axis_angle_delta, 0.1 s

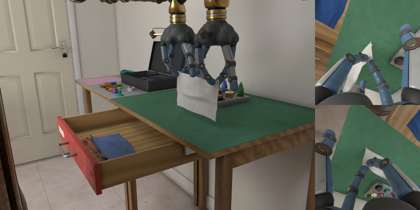R 590 20 979, 0 0 -100, 37 93 0, 195, tips 0 -116 177, 9 0 177, 0 136 163, -10 0 178. L 621 228 978, 0 -1 -100, 37 93 -1, 195, tips 0 117 177, 9 0 178, 0 -138 162, -10 0 177. Base. Camera -70 -560 1134, 58 78 -26, 80 -60 -3

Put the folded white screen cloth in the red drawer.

right position: -1.2 2.0 0.0; rotation: 0.85 0.32 0.43 0.1; thumb: 0.0 -0.1 0.0; index: -0.6 0.0 -0.3; middle: 0.0 0.0 0.0; ring: 0.6 0.0 -0.4
left position: -1.2 2.0 0.0; rotation: 0.52 0.84 0.16 0.3; thumb: 0.0 0.0 0.0; index: -0.6 0.0 -0.3; middle: 0.0 -0.1 -0.1; ring: 0.7 0.0 -0.4
base: 0.0 0.0 0.0
